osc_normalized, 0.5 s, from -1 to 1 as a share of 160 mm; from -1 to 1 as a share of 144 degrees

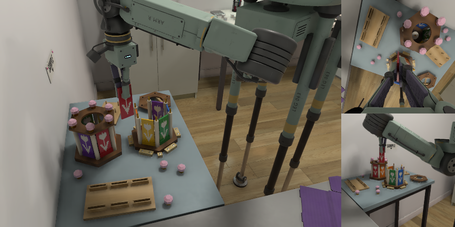R 650 -140 242, 1 0 -100, -8 -100 0, 3. Base. Camera 958 420 617, -53 -61 -59, -76 66 -1

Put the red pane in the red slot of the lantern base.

[-0.478, -0.326, 0.078, 0.000, 0.001, 0.044, 1.00, 0.000, 0.000, 0.000]
